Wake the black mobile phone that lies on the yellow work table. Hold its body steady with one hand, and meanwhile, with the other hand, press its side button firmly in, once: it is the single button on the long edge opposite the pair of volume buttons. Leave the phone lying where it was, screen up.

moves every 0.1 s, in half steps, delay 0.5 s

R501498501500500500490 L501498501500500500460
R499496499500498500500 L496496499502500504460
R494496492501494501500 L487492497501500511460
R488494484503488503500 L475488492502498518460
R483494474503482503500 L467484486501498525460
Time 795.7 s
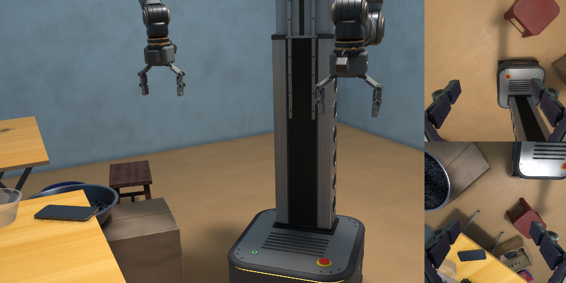C517 R463577621500600500592500462106e448479689 L577577532500600500408500538106e608535605

R477494466504476504500 L458478484505498531460
R471492458504470504500 L452476482503498535460
R466492451507468504500 L448476480505496537460
R461490447507464504500 L448476480504496538460
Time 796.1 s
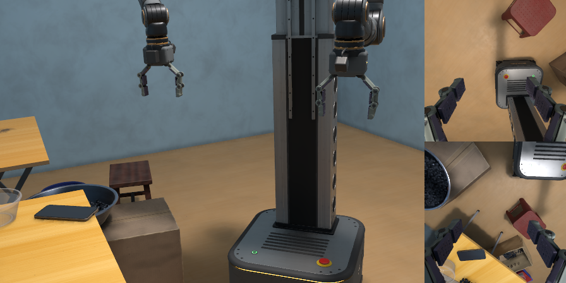C517 R462577620500600501593500464097e449481690 L576576531497600501408497538090e609535604

R461490444509462505500 L448474480505496539500
R460490443507460507500 L448474480505498539500
R458490442507460507500 L448474480505498539500
R455490439507460507500 L448474480505496539500
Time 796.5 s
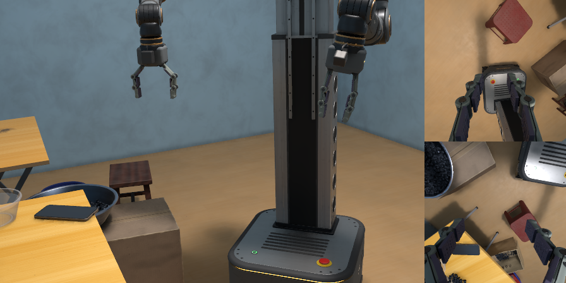C517 R458576613499600503597502478096e459498692 L568573528479598502409480537032e611534600

R455490436507458507500 L447474482505496539500
R454488435507456507500 L446472479504496538500
R452488433509456508500 L448472480504496538500
R449488434509454508500 L448472480504496538500
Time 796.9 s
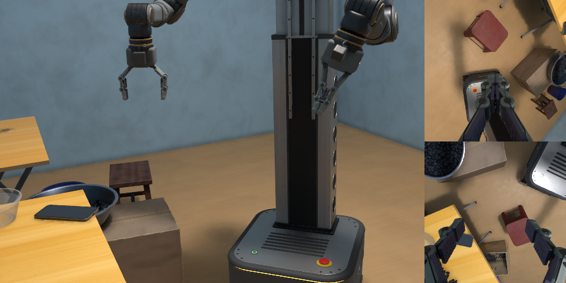C517 R450574602495600507600505504096e469518678 L558569524456589505417457534000e615533595

R448488432509454508500 L447472482505496539500
R446488431509452508500 L447472482504498541500
R448488429509454508500 L447472482502498540500
R448486429507454507500 L448472480504496538500
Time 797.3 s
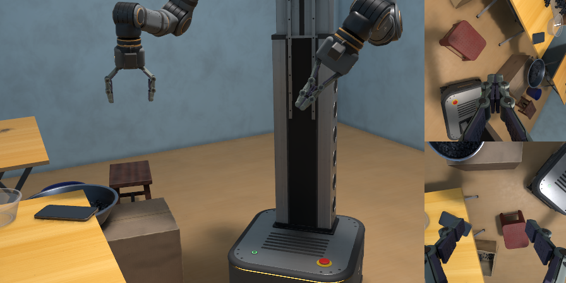C517 R442573591490599510595506529096e474525661 L548564520437577506427438531000e615532591

R448486429507454507500 L448472480504496538500
R446486431507452507500 L448472480504496538500
R446488431508452509500 L448472480504496538500
R446488431508452509500 L449472482505496539500
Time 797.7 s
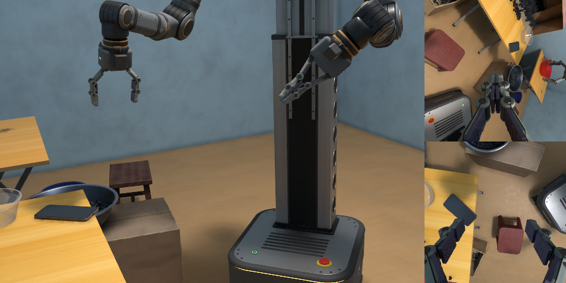C517 R434572580485598512585506552096e475526649 L540560517423563507441424528000e614531589

R446486431506452508500 L449472482504496538500
R448486429507452507500 L451472480504496538500
R449486434507456507500 L452472482503496535500
R454488440507460507500 L457476486503498532500
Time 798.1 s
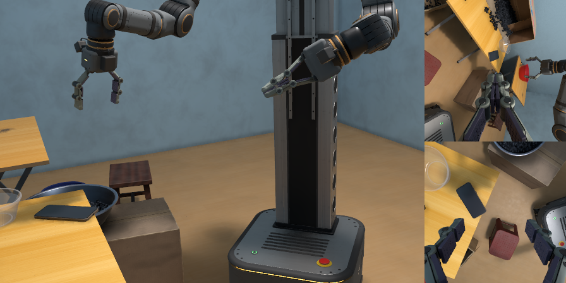C517 R424570566479597512565504576096e475521630 L530555513409542506461411525000e610530586

R462490453505466507500 L465480488503498527500
R471490466503474505500 L473482492503498521500
R482492478499484504500 L484486494501498514500
L493492499
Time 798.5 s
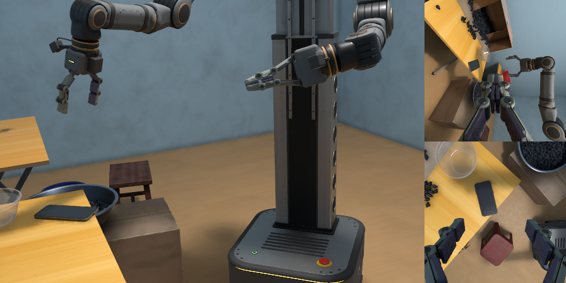C517 R416568555473596511544502590096e474516620 L522551510403523506479405522000e606529583

R499496499499496501500
R500498503
L501498501
hold
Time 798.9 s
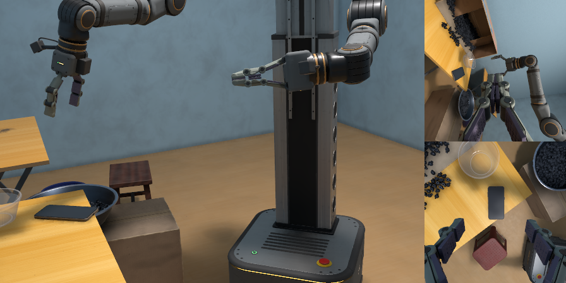C517 R409567546469595509525499597096e472505609 L515548507400506505495402520000e601526579

hold
hold
R503496503
R504494504 L503496503
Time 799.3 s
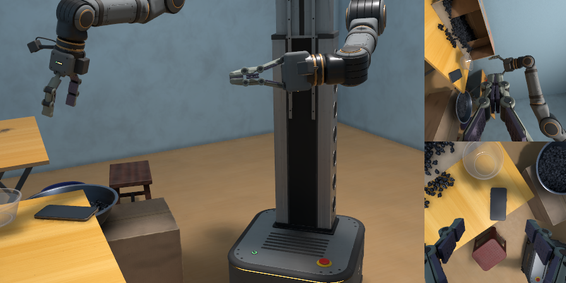C517 R409567546468595508523500597096e472505609 L515548507400505505496402520000e600526579

R506494505 L504496504
R503494505
L503496503
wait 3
R503500503 L501502501
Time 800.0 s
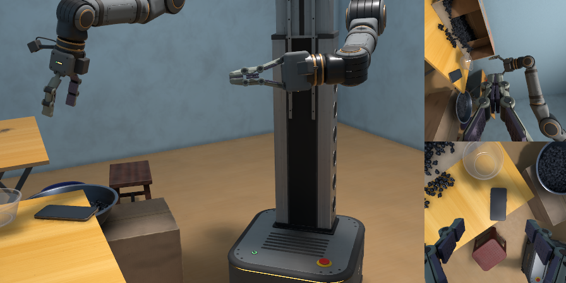C517 R409567546468595508523500597096e472506609 L515548507400505505496402520000e601526579

R503508503e501508496 L503510503e497510495
R503520503e501520496 L502520504e498522496
R503532503e501532496 L501532501e498536496
R503542503e500540494 L501542501e497542495
R503552503e501544493 L501552501e497546495
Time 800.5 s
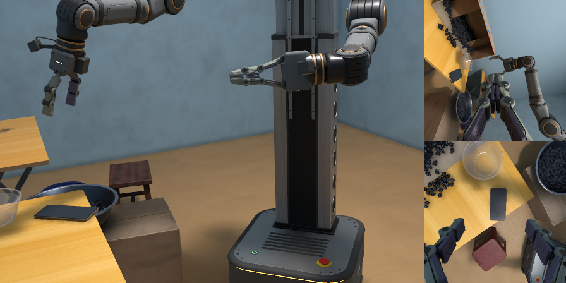C517 R409566546468595508523500597096e472505609 L515548507400505505496402521000e601526579

R503560503e501544493 L501560501e497546492
R501556501e501544493 L501558501e495546493
R501550501e500546494 L501552501e497548495
R501550501e500546494 L501550501e498550496
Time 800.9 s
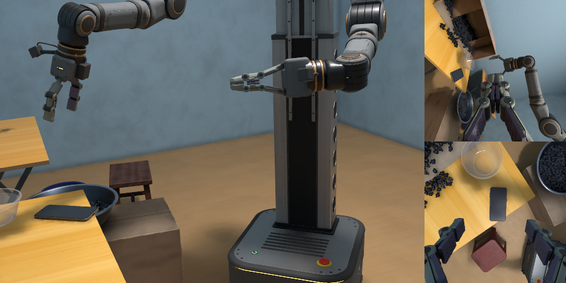C517 R409572546468595508523500597096e472511609 L515553507400505505496402521000e600531579

R503552503e500548494 L503552503e498550496
R503550503e500548494 L503550503e498550496
R503548503e501548496 L501548501e498550496
R503546503e501548496 L501546501e498550496
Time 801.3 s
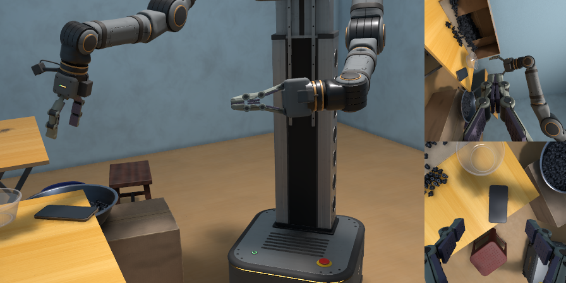C517 R409581546468595508523500597096e472517609 L515562507400505505496402520000e600538579

R503548503e500546494 L501550501e497548495
R501548501e500546494 L501548501e497548495
R501546501e500546494 L501548501e498550496
R501548501e500548494 L501548501e498550496
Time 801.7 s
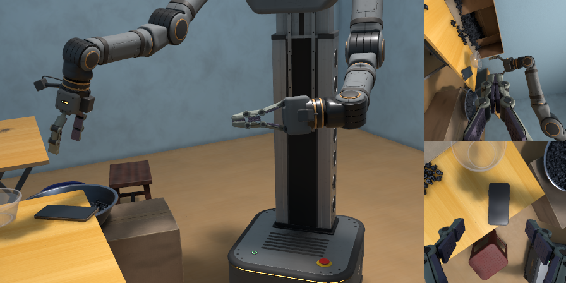C517 R409591546468595508523500597096e473528609 L515573507400505505496402521000e600549579

R501550501e500548494 L501552501e498550496
R503552503e500548494 L503552503e498550496
R503548503e501548496 L501548501e498550496
R503546503e500548497 L501548501e498550496
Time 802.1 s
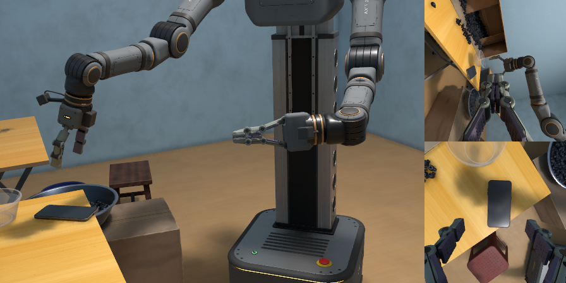C517 R409599546468595508523500597096e473535609 L515580507400505505496402521000e600556578

R501546501e500548497 L501548501e498550496
R501550501e500548494 L501550501e498550496
R501550501e500548494 L501550501e498550496
R503550503e501548496 L501550501e498550496
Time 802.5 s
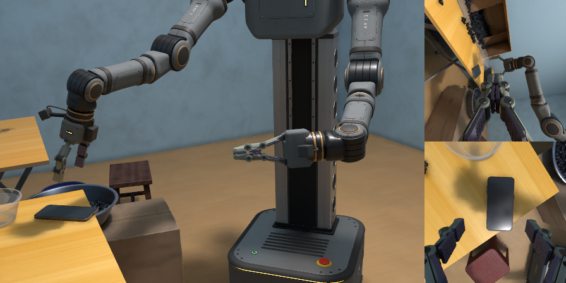C517 R409609546468595508523500597096e472544609 L515590507400505505496402521000e600565578

R503548503e500548497 L501548501e498550496
R503548503e500548497 L500550503e498550496
R501546501e500548497 L500546503e499550499
R501538501e500548497 L501540501e500552500
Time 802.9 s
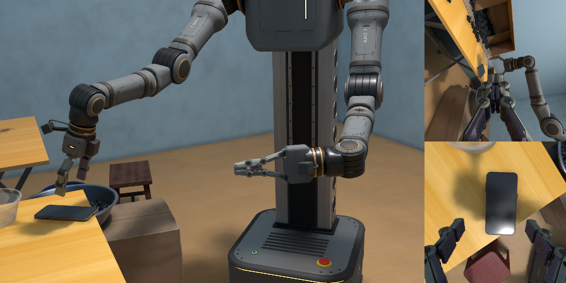C517 R409617546468595508523500597096e473553609 L515598507400505505496402521000e600574578

R500528503e500540497 L501528501e500542500
R500516503e500524497 L501516501e500526497
hold
R503500503
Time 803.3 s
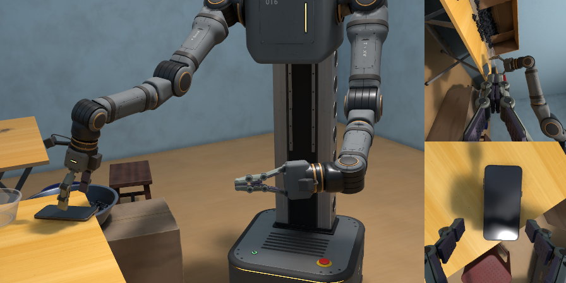C517 R409626546468595508523500597096e473562609 L515607507400505505496402521000e600583578

hold
hold
hold
R504500514
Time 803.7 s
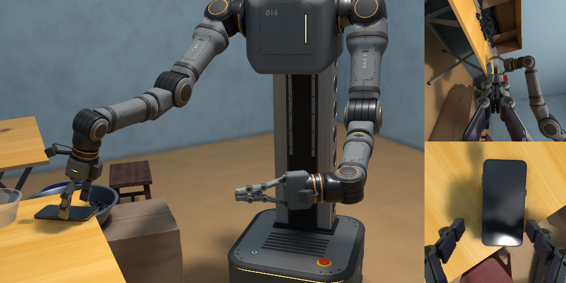C517 R409631546468595508523500597096e472570609 L515612507400505504496402520000e600591579

R504500525
R506500532
R506500529
hold
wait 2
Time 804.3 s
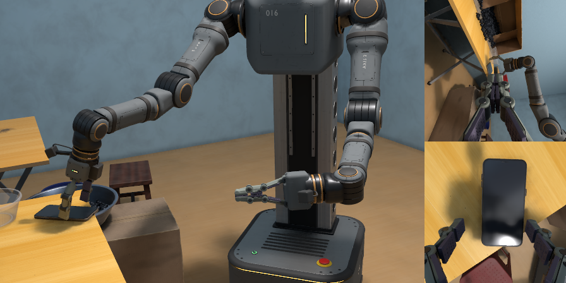C517 R409631546468595508523500597096e472571610 L515613507400505505496402520000e600591579

hold
hold
hold
hold
